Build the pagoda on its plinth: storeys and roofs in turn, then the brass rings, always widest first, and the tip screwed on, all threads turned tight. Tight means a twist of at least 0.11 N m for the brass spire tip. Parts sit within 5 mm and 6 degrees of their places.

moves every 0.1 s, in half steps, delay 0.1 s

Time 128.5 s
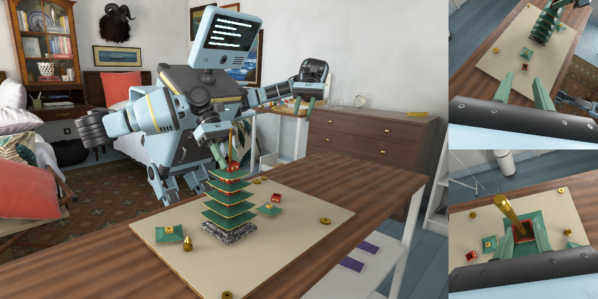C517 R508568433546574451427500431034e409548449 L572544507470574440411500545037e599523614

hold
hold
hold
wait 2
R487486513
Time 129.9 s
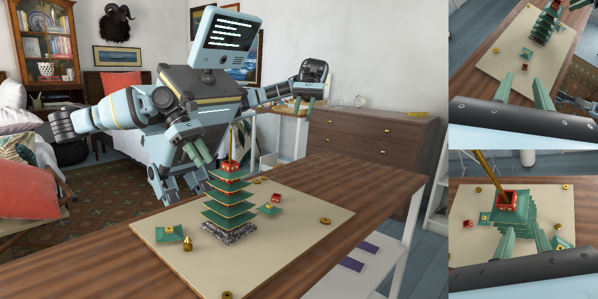C517 R486573435562575476463500407034e379548462 L572544507470574440411500545037e599523614

R447560471500450500500
R449558470500452500500
R449558472501450502500
R449560472500450500500
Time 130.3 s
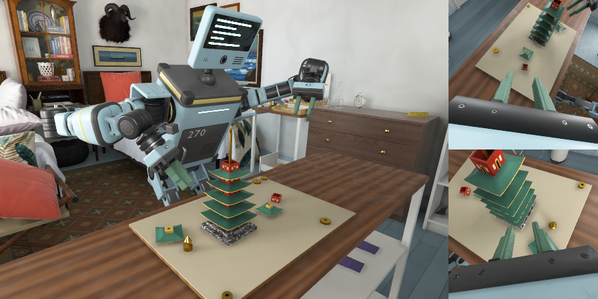C517 R476584429567574496494500400034e371548468 L572544507470574440411500545037e599523614

R451566476500452500500
R457572479500458500500
R473566486500472500500
R486552493498486501500
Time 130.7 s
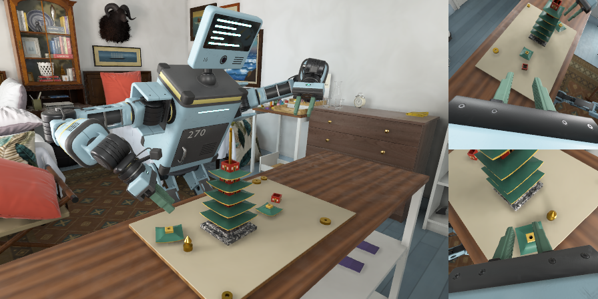C517 R467598424566574515522500403034e373550467 L572544507470574440411500545037e599523614

R497528500
hold
R500500500500500500500
hold
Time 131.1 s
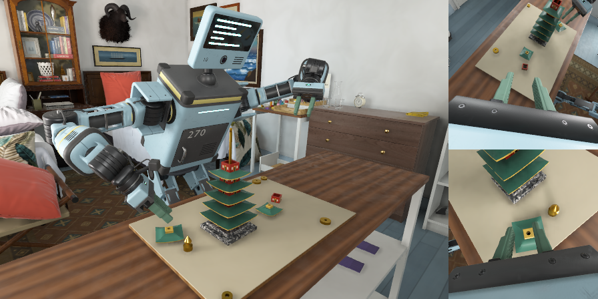C517 R467602424565574516524500403034e374551466 L572544507470574440411500545037e599523614

hold
R500502500
R506514495
R511530491
R508538494
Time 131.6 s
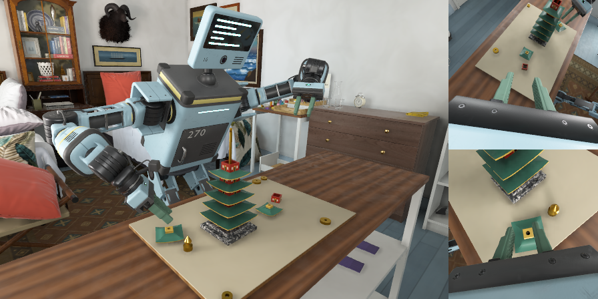C517 R467604423565574516524500403034e375552465 L572544507470574440411500545037e599523614

R503538497
R500524500
hold
hold
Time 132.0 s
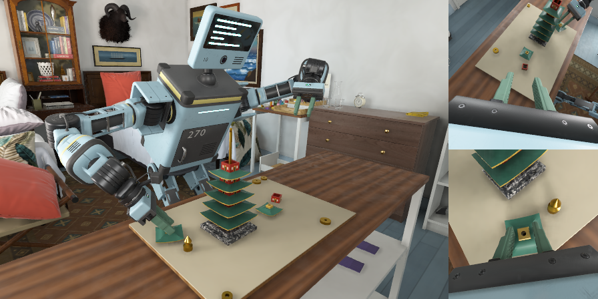C517 R468610422565574516524500403034e376554464 L572544507470574440411500545037e599523614

R498500501500500500493
hold
R500500500500500500493
R500500500500500500493
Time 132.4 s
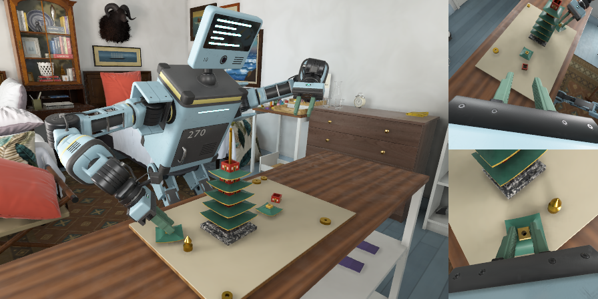C517 R468610423565574516524500403026e376554465 L572544507470574440411500545037e599523614

hold
R500500500500500500493
hold
R500500500500500500493
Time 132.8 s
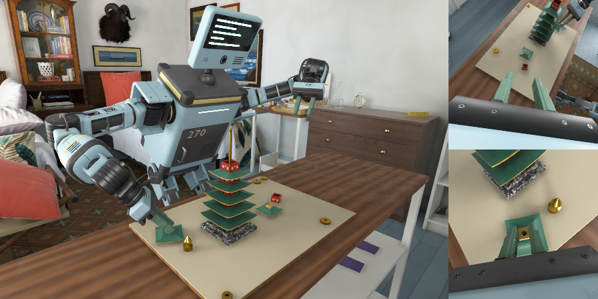C517 R468610423565574516524500403021e376554465 L572544507470574440411500545037e599523614

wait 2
R500476500
R503450500
R506422501500504500500
R511406501500508500500
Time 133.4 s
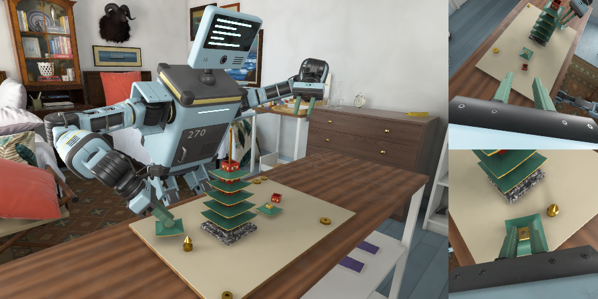C517 R469601423565574515523500403021e375552465 L572544507470574440411500545037e599523614

R518400503500512500500
R522400505500516500500
R525400505500520500500
R528402505500522500500e509484492 Le499500498
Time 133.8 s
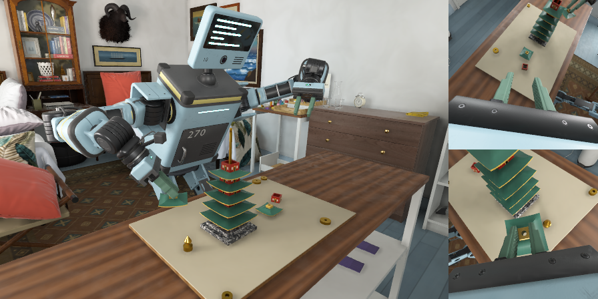C517 R473579424566574508512500401021e375549465 L572544507470574440411500545037e599523614

R531402506500522500500
R531400506499522498500
R528402505500520500500
R528402505500520500500
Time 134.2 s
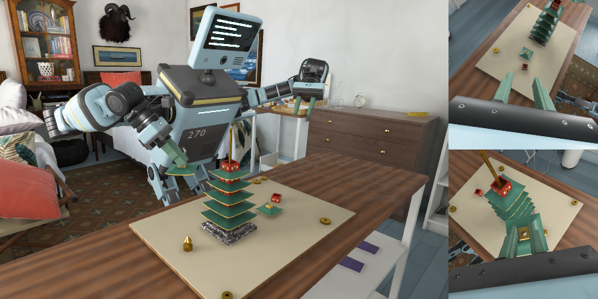C517 R480555426567574496495500400021e380546462 L572544507470574440411500545037e599523614

R532402507499524498500
R538406508500528497500e548470476 Le500500500
R546410511502536499500
R554418512500542500500
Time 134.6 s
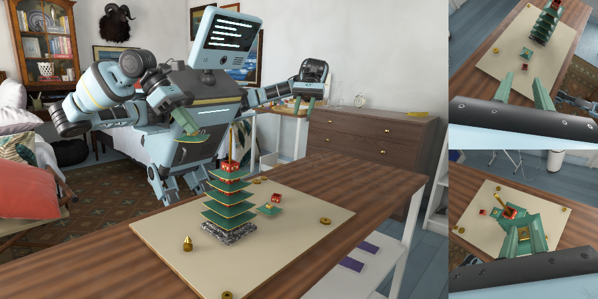C517 R487537428565574484475500403021e390540456 L572544507470574440411500545037e599523614

R568436516499552498500
R578458519499560498500
R578486521499558498500
R568510519499550498500
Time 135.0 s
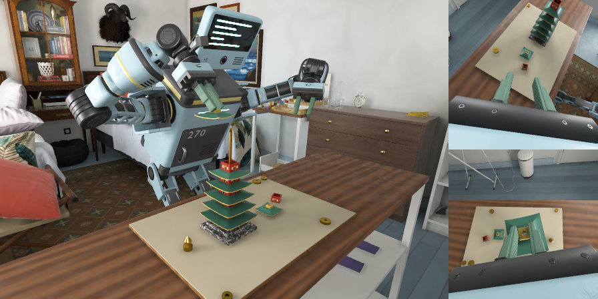C517 R503528432553574459439500421021e409531451 L572544507470574440411500545037e599523614

R543530511502534499500
R518536503502516499500
R503524500
hold
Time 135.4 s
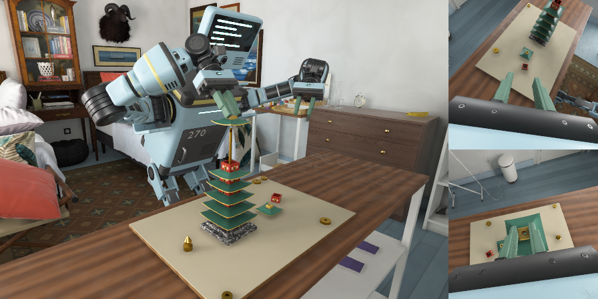C517 R508534433546574451427500431021e416531450 L572544507470574440411500545037e599523614

hold
hold
hold
hold
R500508500
